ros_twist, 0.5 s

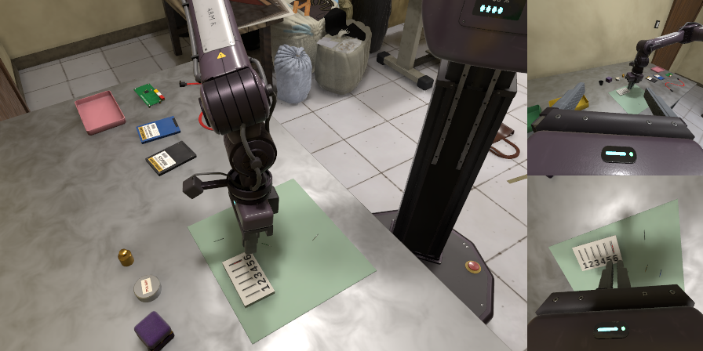R 459 -321 47, 12 -3 -99, -77 -63 -8, 7. L 482 98 323, 25 -95 -18, -97 -26 2, 110. Camera 815 -111 624, -64 -31 -71, -39 92 -5

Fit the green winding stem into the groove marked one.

right_twist: {linear: {x: -0.038, y: 0.030, z: 0.003}, angular: {x: 0.09, y: -0.10, z: -0.68}}
right_gripper: {position: 0.009}
left_twist: {linear: {x: 0.000, y: 0.000, z: 0.000}, angular: {x: 0.00, y: 0.00, z: 0.00}}
left_gripper: {position: 0.110}
